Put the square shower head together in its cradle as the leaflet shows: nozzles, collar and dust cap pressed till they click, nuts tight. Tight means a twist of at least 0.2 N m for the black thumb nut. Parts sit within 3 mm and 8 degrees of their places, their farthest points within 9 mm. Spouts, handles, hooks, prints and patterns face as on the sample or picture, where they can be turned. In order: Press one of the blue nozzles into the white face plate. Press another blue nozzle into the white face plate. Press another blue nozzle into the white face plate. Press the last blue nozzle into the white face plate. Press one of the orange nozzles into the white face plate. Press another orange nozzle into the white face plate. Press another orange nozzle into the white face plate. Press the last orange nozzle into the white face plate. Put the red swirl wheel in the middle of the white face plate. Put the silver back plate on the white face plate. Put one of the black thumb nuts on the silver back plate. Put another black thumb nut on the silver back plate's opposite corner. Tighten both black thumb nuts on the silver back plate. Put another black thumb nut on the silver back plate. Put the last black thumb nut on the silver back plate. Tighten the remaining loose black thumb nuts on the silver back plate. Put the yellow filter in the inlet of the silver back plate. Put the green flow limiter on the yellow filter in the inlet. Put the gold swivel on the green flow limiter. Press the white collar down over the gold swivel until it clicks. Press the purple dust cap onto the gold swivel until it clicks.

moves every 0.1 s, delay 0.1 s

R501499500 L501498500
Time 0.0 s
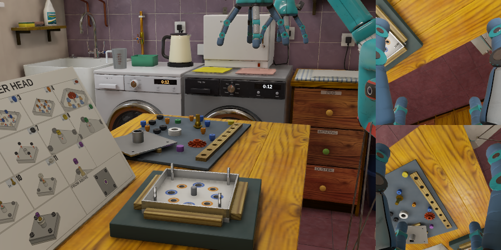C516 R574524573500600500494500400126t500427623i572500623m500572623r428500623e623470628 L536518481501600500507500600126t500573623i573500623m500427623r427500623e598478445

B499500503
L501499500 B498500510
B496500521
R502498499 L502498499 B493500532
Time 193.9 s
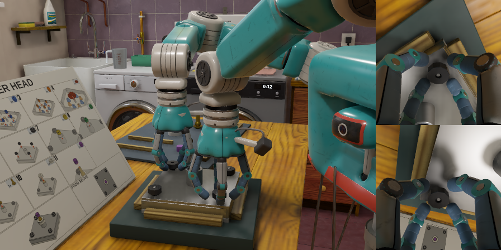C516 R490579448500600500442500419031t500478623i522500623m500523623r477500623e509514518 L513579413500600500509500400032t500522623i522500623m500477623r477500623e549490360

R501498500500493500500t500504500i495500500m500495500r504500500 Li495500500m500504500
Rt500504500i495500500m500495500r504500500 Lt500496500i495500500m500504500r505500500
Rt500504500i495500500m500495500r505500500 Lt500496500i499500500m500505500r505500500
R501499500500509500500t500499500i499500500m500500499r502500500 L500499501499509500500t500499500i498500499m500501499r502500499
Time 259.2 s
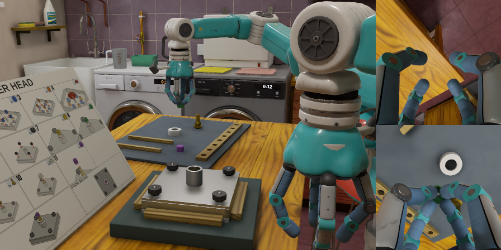C516 R492568547500600500523500597009t500489621i512500622m500511621r488500621e558514580 L535561352500600500598500479038t500526623i526500623m500474623r474500623e589512303

R505496447e473502488
R504496447
R504497447
R504496448
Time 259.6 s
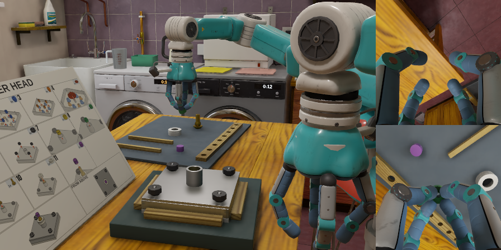C516 R494566524500600500523500597009t500489621i512500622m500511621r488500621e546516575 L535562352500600500598500479038t500526623i526500623m500474623r474500623e589512303

R504496447
R504496447
R504496447
R504496448e468499464
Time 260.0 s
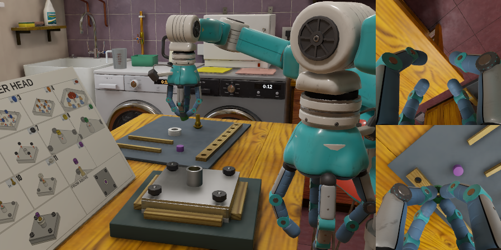C516 R496565501500600500523500597009t500489621i512500622m500511621r488500621e531518565 L535561352500600500598500479038t500526623i526500623m500474623r474500623e589512303

R504496448
R504496447
R505496447
R505496446
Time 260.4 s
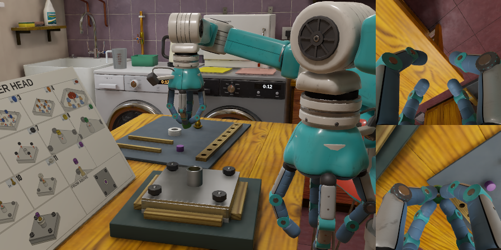C516 R498564478501600500523500597009t500489621i512500622m500511621r488500621e518518548 L535561352500600500598500479038t500526623i526500623m500474623r474500623e590512303

R504495446
R504496447
R504496448
R504496448499500501500
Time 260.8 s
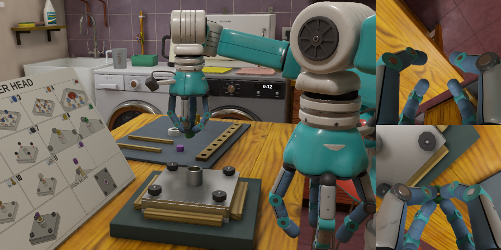C516 R499563455501600500523499597009t500489621i512500622m500511621r488500621e509518526 L535561352500600500598500479038t500526623i526500623m500474623r474500623e589512303

R505497449
R505499455
R503506470
R501512485
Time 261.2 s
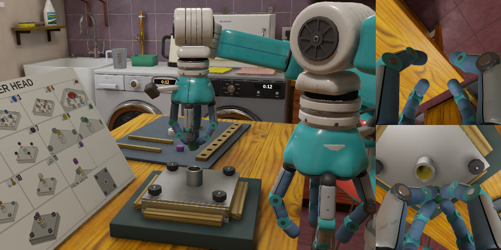C516 R501563433500600500523500597009t500489621i512500622m500511621r488500621e508517506 L535561352500600500598500479038t500526623i526500623m500474623r474500623e589512303

R500509496
R501503500
hold
hold
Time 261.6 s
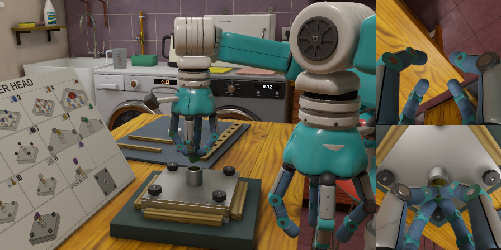C516 R501567429500600500523500597009t500489621i512500622m500511621r488500621e508519502 L535561352500600500598500479038t500526623i526500623m500474623r474500623e589512303

hold
hold
R500498499500503500500
R500498497500506500500
R500499494500511500500
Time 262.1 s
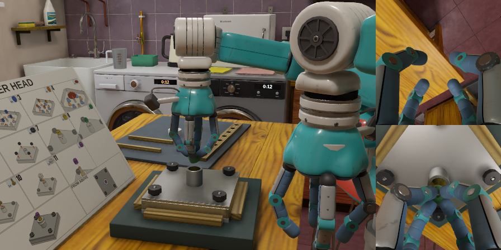C516 R501567429500600500525500597009t500489621i512500622m500511621r488500621e508519502 L535561352500600500598500479038t500526623i526500623m500474623r474500623e589512303

R499499492500514500500
R499499491500517500500
R499499491500518500500
R499499490500518500500
